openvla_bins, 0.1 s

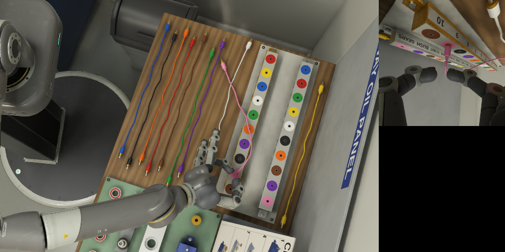R 124 136 1327, 72 -19 67, -47 -84 26, 15, tips 0 -20 158, 30 124 157, 0 18 160, -30 125 157. Base. Camera 1408, 0 -23 -97

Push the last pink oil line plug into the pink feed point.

127 130 118 116 124 129 25 128 128 128 128 128 128 128 128 128 128 128 128 128 128 128
